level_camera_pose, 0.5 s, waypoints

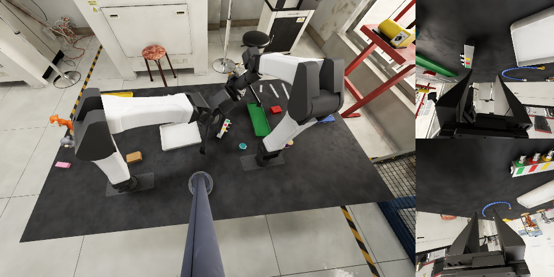R 118 541 500, -60 78 16, -35 -8 -94, 33. L 17 539 335, 19 82 55, -92 -5 39, 50. Camera 625, 0 89 46, 100 0 0
R530635375440578516465492406033 L504635334519582555408495539050

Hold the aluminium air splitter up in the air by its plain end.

R526636375438577512478497403033 L510641329522580556413490548050
